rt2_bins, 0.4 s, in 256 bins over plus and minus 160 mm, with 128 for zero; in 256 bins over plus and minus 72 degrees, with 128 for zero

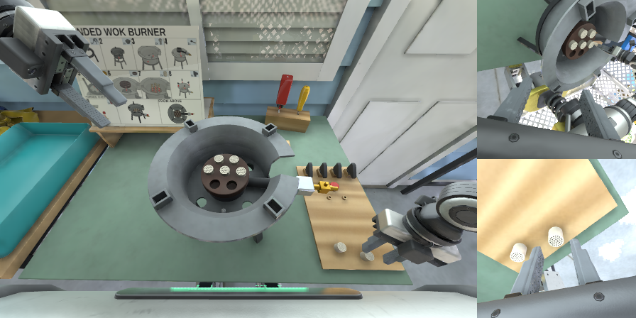R 173 -338 53, -18 11 -98, -51 -86 0, 36. L 349 225 333, -33 -59 -74, 0 -78 63, 62. Base. Head 0 52. Camera 115 0 497, 62 0 -79, 0 -100 0

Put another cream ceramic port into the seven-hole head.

0 128 128 110 128 128 128 172 128 128 128 128 128 128 111 128 128 128 128 128
